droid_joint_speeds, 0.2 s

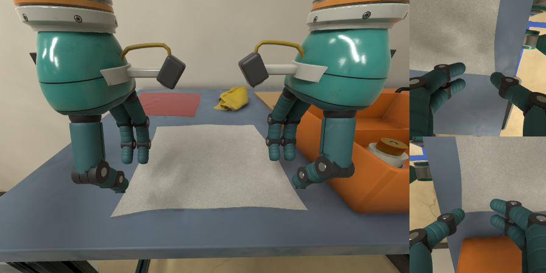R joints 92 56 -84 124 88 -78 86, 352 -117 61, 1 -1 -100, 100 1 1, 32, tips 0 -25 146, 12 24 147, -12 24 147. L joints 80 51 -70 123 -97 90 -90, 347 102 60, 1 1 -100, -100 -3 -1, 31, tips 0 25 145, 12 -24 147, -12 -23 146. Torso joints 482. Base. Head 0 32. Camera 198 0 200, 85 0 -53, 0 -100 0

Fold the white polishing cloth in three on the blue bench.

[-0.06, -0.03, -0.04, -0.04, -0.08, 0.03, -0.01, 0.75, 0.000, 0.000, 0.000, 0.000, 0.000, 0.000, 0.000, 0.000, 0.000, -0.06, -0.03, -0.05, -0.03, -0.10, -0.04, -0.01, 0.75, 0.000, 0.000, 0.000, 0.000, 0.000, 0.000, 0.000, 0.000, 0.000, 0.000, 0.000, 0.000, 0.00, 0.00, 0.00]
